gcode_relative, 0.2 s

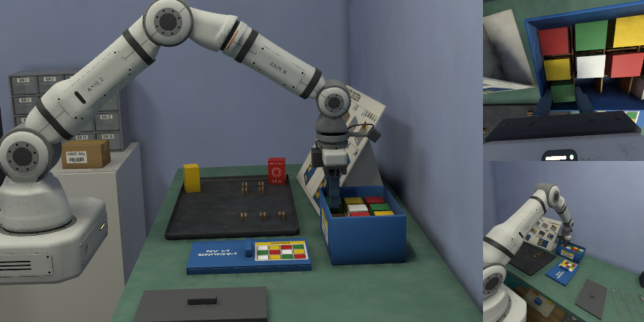R 697 59 83, -1 10 -99, 2 -99 -10, 44. Base. Camera 572 -1500 520, -4 98 -22, 100 4 -4

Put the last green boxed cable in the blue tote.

G91 G1 X0.0 Y0.0 Z0.0 A0.0 B0.0 C0.0 S58.0
